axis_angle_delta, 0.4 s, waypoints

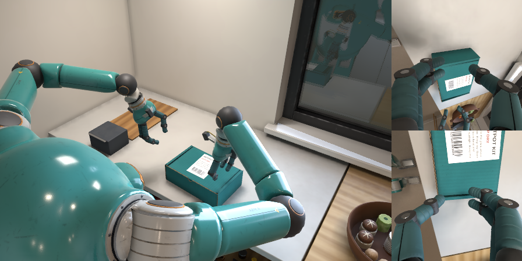R 490 -97 137, 13 14 -98, 99 -8 12, 39, tips 0 -29 145, 12 27 147, -12 27 147. L 511 177 161, 30 -27 -91, 94 -9 34, 40, tips 0 29 146, 12 -28 147, -12 -28 147. Base. Camera -226 -480 847, 69 46 -56, 56 -83 1

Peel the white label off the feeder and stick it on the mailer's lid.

right position: -0.7 -7.4 2.1; rotation: 0.60 -0.80 0.09 7.7; gripper: 4.0; thumb: 0.0 0.0 0.0; index: 0.0 0.1 0.0; middle: 0.0 0.1 0.0
left position: 0.0 0.0 0.0; thumb: 0.0 0.0 0.0; index: 0.0 0.0 0.0; middle: 0.0 0.0 0.0
base: 0.0 0.0 0.0
